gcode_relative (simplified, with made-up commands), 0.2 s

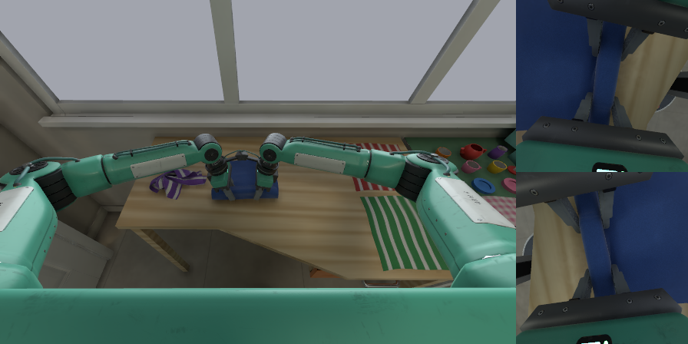R 533 4 758, -12 25 -96, 99 1 -12, 35. L 530 94 760, -13 -26 -96, -99 -1 14, 36. Base. Head 0 52. Camera 131 0 1396, 61 0 -79, 0 -100 0

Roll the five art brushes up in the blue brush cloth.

T1 G91 G1 X0.0 Y0.2 Z-0.3 A0.0 B-0.2 C0.0 S32.1
T2 G91 G1 X0.5 Y0.0 Z0.0 A-0.1 B0.3 C0.3 S32.5
